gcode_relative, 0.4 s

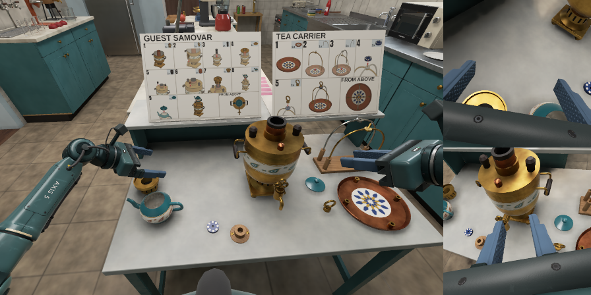R 422 -293 1049, 72 39 -57, 47 -88 0, 34. L 597 200 881, 43 -68 -60, -85 -53 -1, 110. Base. Camera 114 -3 1348, 76 -2 -64, -3 -100 0

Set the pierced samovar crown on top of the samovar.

T2 G91 G1 X-1.3 Y69.1 Z-58.1 A-2.1 B-0.4 C0.8 S110.0
